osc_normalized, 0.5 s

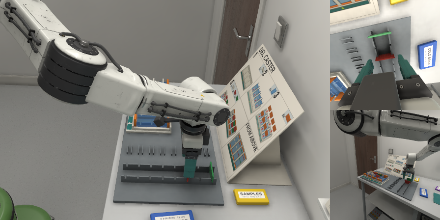R 782 -133 70, 0 0 -100, -1 -100 0, 72. Base. Camera 686 -802 707, 3 82 -57, 100 0 5

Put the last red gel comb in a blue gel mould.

[0.003, -0.003, -0.169, 0.000, 0.001, 0.014, -0.54, 0.000, 0.000, 0.000]
